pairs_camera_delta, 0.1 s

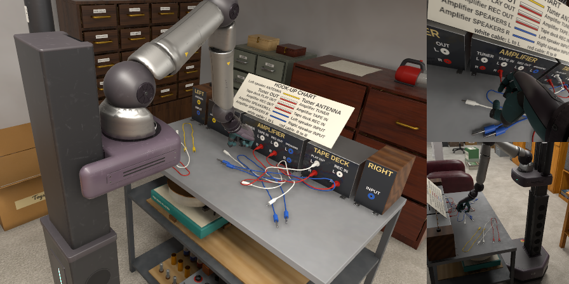R 98 16 1360, -16 71 68, 91 -15 38, 11, tips 17 29 106, 18 65 108, 7 44 74, -10 40 66, -21 39 60. Base. Camera 697, 6 -89 -46

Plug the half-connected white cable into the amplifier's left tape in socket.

position x=-18 y=+4 z=+14 rotation rx=-1.7 ry=-7.7 rz=-3.9 grip=-1 thumb thumb_x=+0 thumb_y=+0 thumb_z=+0 index index_x=+0 index_y=+0 index_z=+0 middle middle_x=+0 middle_y=+0 middle_z=+0 ring ring_x=+0 ring_y=+0 ring_z=-1 little little_x=-1 little_y=+0 little_z=+0 | base forward=+0 left=+0 turn_left=+0.0
